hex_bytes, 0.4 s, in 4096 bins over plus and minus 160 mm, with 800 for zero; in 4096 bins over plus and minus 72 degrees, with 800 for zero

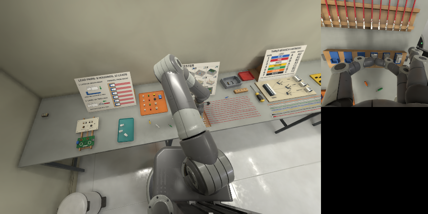R 272 946 502, 1 100 -7, 19 -7 -98, 0, tips 0 -13 158, 30 100 175, 0 9 160, -30 98 176. Base. Camera 988, 0 85 53, 100 0 0

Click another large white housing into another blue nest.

7FB7FE872800800800FFF800800800800800800800800800800800800800800800
